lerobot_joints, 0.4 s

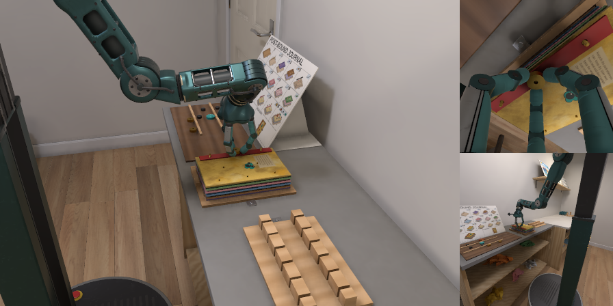R joints 6 21 75 38 -111 74, 475 24 76, 0 -1 -100, 33 -94 1, 22, tips 0 -19 152, 17 10 153, -17 10 152. Torso joints 785. Base. Camera 212 -948 630, 21 84 -49, 97 -25 0
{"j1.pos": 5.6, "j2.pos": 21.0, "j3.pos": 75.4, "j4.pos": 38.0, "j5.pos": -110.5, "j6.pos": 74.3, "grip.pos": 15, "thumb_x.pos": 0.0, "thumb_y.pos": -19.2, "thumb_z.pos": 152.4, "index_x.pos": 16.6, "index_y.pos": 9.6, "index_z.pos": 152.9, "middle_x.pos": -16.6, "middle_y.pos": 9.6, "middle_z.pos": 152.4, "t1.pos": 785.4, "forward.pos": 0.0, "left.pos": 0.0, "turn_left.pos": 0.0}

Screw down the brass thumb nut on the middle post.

{"j1.pos": 6.6, "j2.pos": 15.1, "j3.pos": 84.4, "j4.pos": 39.7, "j5.pos": -95.9, "j6.pos": 97.5, "grip.pos": 2, "thumb_x.pos": 0.0, "thumb_y.pos": -8.3, "thumb_z.pos": 147.0, "index_x.pos": 2.2, "index_y.pos": 1.2, "index_z.pos": 144.6, "middle_x.pos": -3.6, "middle_y.pos": 2.0, "middle_z.pos": 145.0, "t1.pos": 785.4, "forward.pos": 0.0, "left.pos": 0.0, "turn_left.pos": 0.0}
